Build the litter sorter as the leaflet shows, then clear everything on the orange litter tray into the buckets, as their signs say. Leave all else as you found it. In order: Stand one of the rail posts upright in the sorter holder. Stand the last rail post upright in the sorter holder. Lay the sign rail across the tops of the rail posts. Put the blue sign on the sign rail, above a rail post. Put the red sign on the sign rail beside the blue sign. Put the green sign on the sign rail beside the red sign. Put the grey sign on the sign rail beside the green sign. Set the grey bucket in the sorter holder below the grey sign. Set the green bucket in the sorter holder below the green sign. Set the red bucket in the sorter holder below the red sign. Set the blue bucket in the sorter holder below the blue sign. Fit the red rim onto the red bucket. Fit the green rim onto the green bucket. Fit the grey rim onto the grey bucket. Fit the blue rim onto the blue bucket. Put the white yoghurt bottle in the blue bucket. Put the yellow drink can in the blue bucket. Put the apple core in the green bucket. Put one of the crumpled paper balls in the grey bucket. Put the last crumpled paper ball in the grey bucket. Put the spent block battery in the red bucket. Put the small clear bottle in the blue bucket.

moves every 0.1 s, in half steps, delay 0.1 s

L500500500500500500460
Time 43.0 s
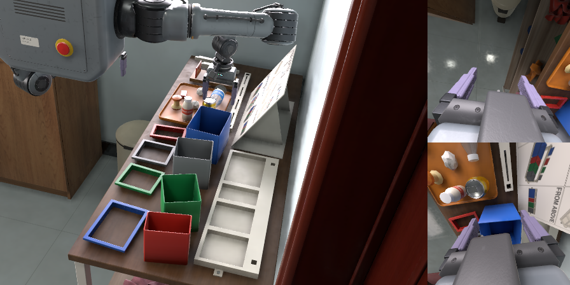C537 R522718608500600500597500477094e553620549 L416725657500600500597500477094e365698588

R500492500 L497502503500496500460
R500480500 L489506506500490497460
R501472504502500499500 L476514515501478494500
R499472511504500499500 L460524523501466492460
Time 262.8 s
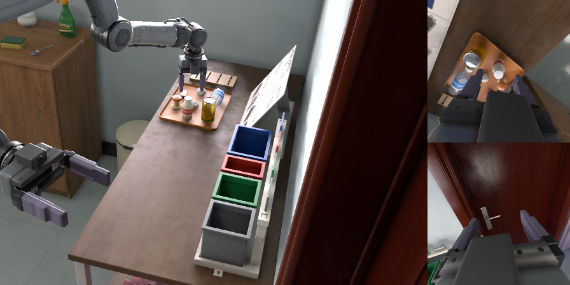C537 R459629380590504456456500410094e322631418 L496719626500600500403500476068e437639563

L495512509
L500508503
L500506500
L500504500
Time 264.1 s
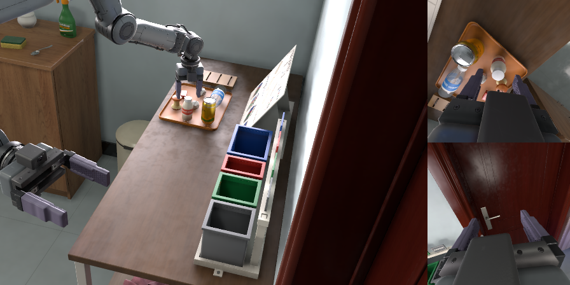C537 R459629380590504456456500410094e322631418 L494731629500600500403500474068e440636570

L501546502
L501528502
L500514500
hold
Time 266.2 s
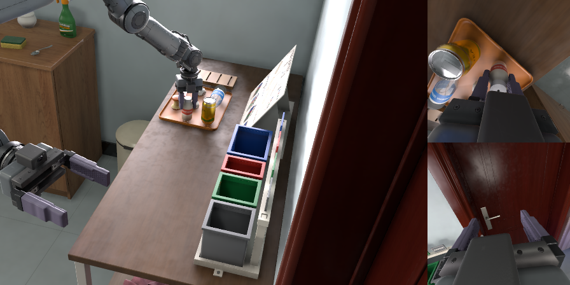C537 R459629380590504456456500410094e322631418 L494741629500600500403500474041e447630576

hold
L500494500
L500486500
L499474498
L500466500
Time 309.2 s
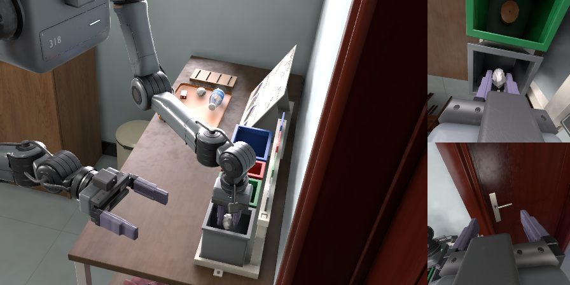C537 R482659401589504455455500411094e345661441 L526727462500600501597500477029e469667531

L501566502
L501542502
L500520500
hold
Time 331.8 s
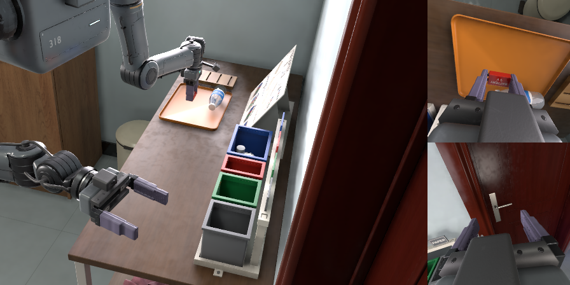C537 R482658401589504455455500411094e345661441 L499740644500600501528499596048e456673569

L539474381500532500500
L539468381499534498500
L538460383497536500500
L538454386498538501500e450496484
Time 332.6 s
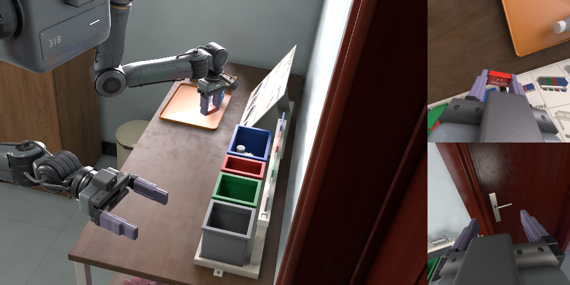C537 R482658401589504455455500411094e345661441 L515721593500600500575500566048e434674556

L538460383500546500500
L539470381498546501500
L542480379498546501500
L541488377498546501500
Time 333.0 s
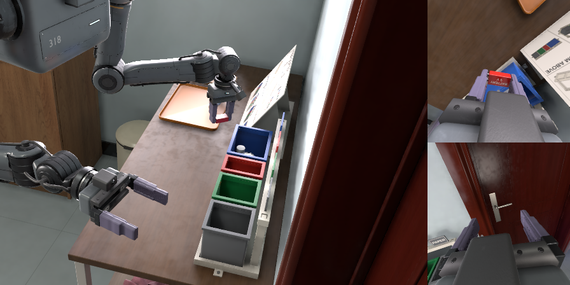C537 R482659401589504455455500411094e345661441 L524714567500600501593500536048e434673561

L541494377500546500500
L541500377500544500500
L542504379497542500500
L542506385497542500500
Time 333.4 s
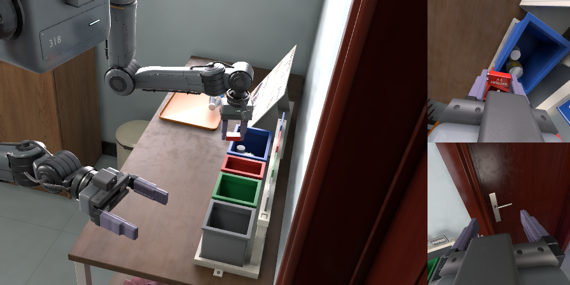C537 R482659401589504455455500411094e345661441 L533713540500600501600500503048e445674561

L535508401500536500500
L525512427500526500500
L515518459500516500500
L506528482
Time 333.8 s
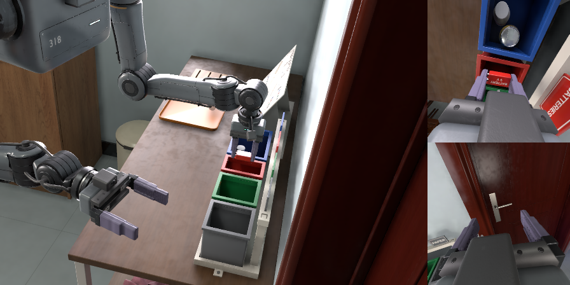C537 R482658401589504455455500411094e345661441 L539715520500600500598500479048e456674554

L502552496499502498500
L500574500
L498586501500500500500
L500586500
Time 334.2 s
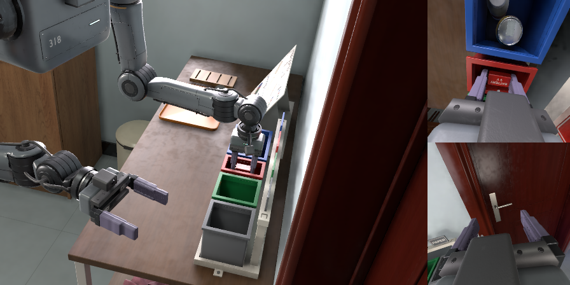C537 R482659401589504455455500411094e345661441 L540728519500600500597500477048e456674554

L500566500
L500542500
L500518500
L500504500
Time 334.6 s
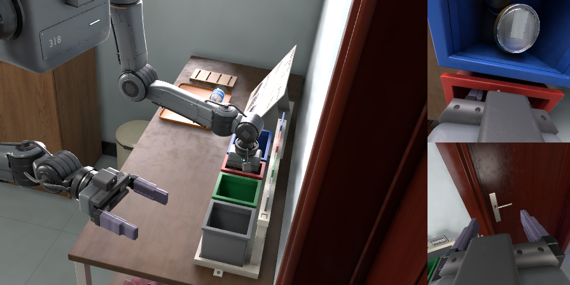C537 R482658401589504455455500411094e345661441 L540741519500600500597500477048e457674553

hold
hold
L500500500500500500510
L500500500500500500509
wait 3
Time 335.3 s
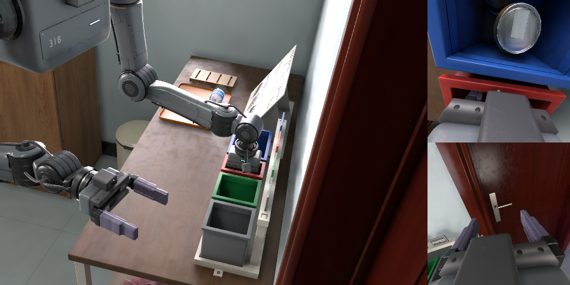C537 R482658401589504455455500411094e345661441 L540741519500600500597500477049e457674553

hold
L500492500
L500480500
L501458502
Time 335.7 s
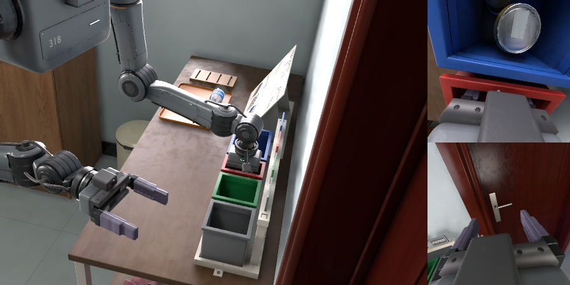C537 R482658401589504455455500411094e345661441 L540740519500600500597500477057e457674553

L501430502
L500418500
L500422500
L501438504503500500500e504500499
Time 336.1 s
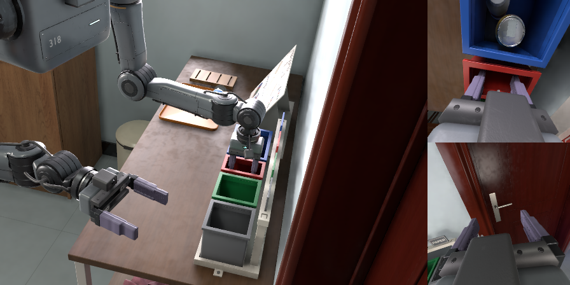C537 R482658401589504455455500411094e345661441 L540726519500600500597500477057e456674554

L502458514507502499500e506500508
L500470541516504497500e511500538
L501472577526508494500
L511468600536510491514
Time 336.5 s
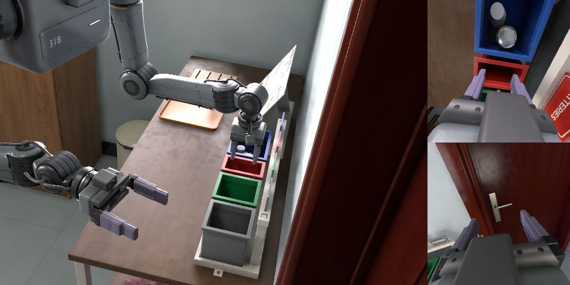C537 R482658401589504455455500411094e345661441 L540716523502600506597500476057e458674558

L522468611544512487500
L532476617545512486500
L534492620545512486500
L532504617544512484500
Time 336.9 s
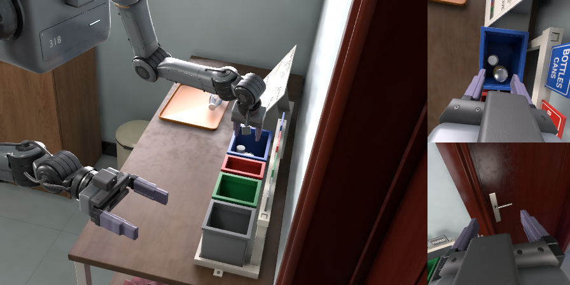C537 R482658401589504455455500411094e345661441 L544709547513592536595499467063e465669581

L524508607540510485500
L516508585529508489500
L509508555518506493500
L505506527509504495500
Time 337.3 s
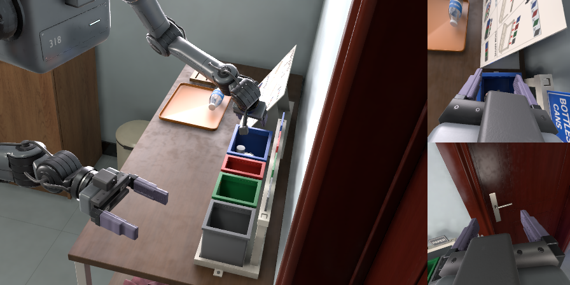C537 R482659401589504455455500411094e345661441 L550710570526576560592500460071e473657602

L502502509
hold
hold
hold
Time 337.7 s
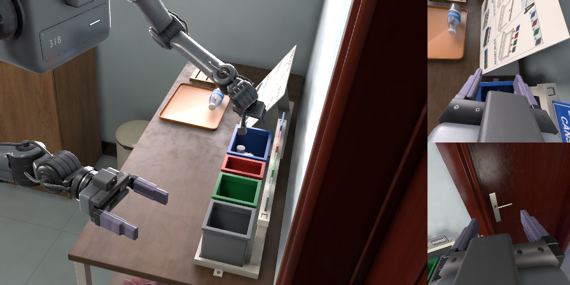C537 R482658401589504455455500411094e345661441 L550711574529573562591500458071e474654605

hold
B496500502
B485499508
B471499517
B457499525
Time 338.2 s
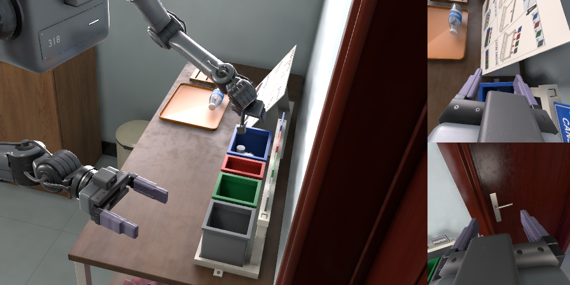C537 R482658403590503456456500410094e343661442 L548711576528573562591500459071e471654607

B448499531
B444498533
B444498532
B449498529
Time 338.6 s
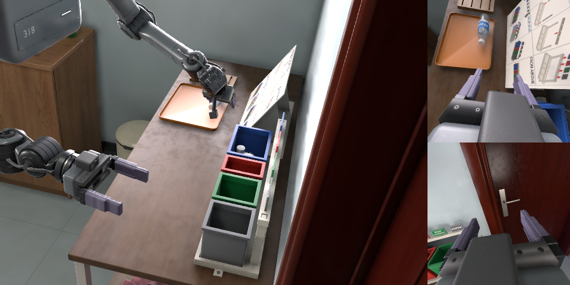C537 R470659419593504464464500407094e330661445 L521711597522573565595500468071e442654620

B460499524
B473500517
B488500508
hold
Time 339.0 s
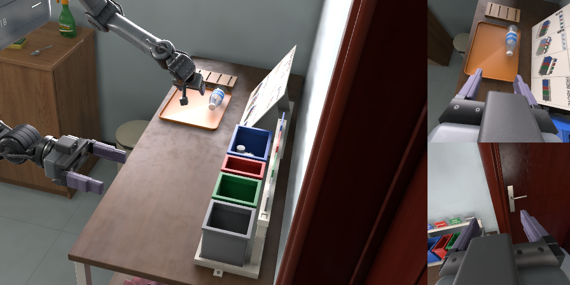C537 R459659431596504471471500404094e318661447 L496711613517573566597500475071e416654630

hold
hold
hold
hold
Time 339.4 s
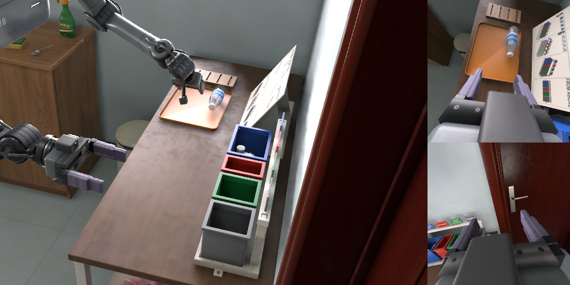C537 R460658431596504471471500404094e318661447 L497711613517573566597500475071e416654630

hold
L508506509
L515514524
L529526544502500499500
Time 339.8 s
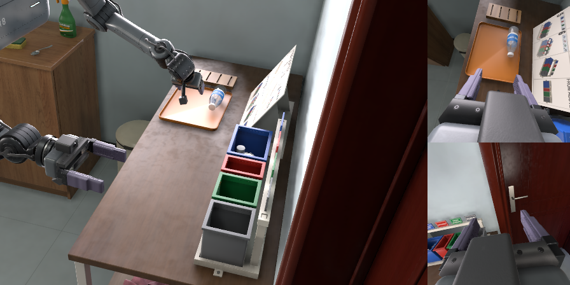C537 R460658431596504471471500404094e318661447 L497712614517573566597500475071e416654630

L543536561
L554546577503502500500
L559552586
L556550583502502499500
